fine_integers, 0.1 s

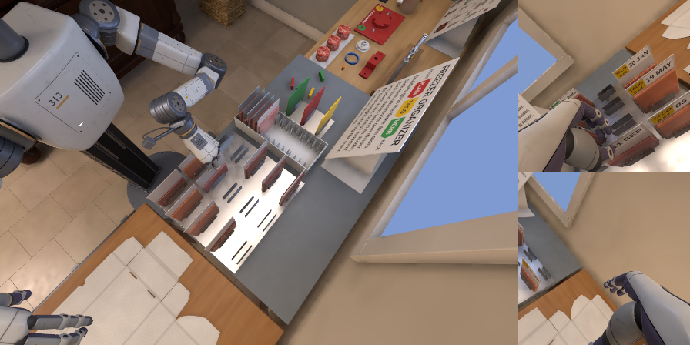R 450 -401 465, 0 0 -100, 100 0 0, 96, tips 15 -12 123, 21 106 124, 4 106 125, -13 107 122, -28 104 102. L 467 9 181, 0 0 -100, -95 30 0, 15, tips 15 -32 125, 24 -62 126, 7 -62 125, -10 -40 66, -21 -39 60. Base. Camera 730 -209 906, -12 33 -94, 93 37 1
44975,-40135,46483,-22210,-22215,-4,9600,1494,-1204,12306,2111,10565,12424,395,10633,12532,-1255,10668,12163,-2814,10436,10223,46689,879,18066,18542,-25344,44,1476,1506,-3202,12457,2363,-6166,12569,676,-6191,12491,-977,-3981,6592,-2107,-3886,5973,0,0,0

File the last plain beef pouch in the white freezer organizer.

44977,-40104,46490,-22213,-22220,1,9600,1492,-1200,12307,2112,10562,12425,393,10631,12533,-1256,10666,12164,-2815,10434,10224,46606,936,15760,18538,-25348,51,344,1506,-3786,12455,2360,-5587,12565,677,-5713,12553,-982,-3977,6577,-2125,-3932,5939,1,0,0
